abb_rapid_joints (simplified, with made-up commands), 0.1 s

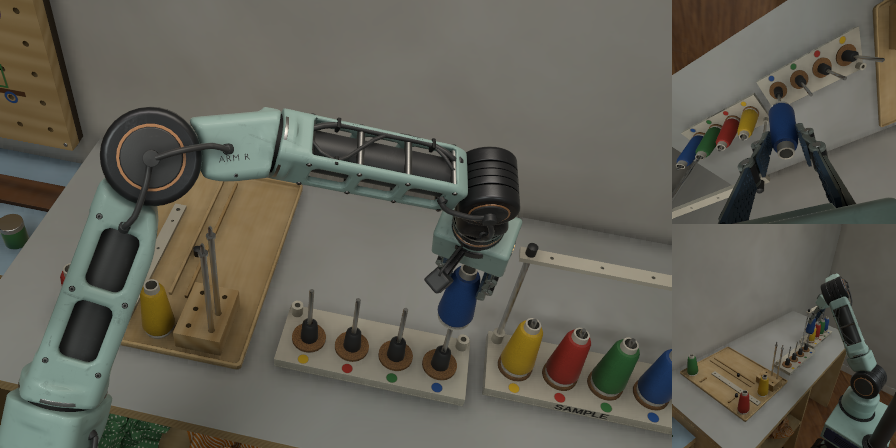R joints 6 41 -65 87 57 68 -69, 470 -407 255, 33 -7 -94, 21 98 0, 41. Torso joints 386. Base. Camera -209 -309 1028, 69 10 -72, 20 -98 6
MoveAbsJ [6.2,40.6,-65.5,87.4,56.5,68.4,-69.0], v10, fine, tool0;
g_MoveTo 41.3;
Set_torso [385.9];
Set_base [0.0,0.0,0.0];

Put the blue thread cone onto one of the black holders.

MoveAbsJ [6.3,42.7,-64.5,90.2,59.4,65.6,-71.9], v200, fine, tool0;
g_MoveTo 35.5;
Set_base [0.1,0.0,0.0];
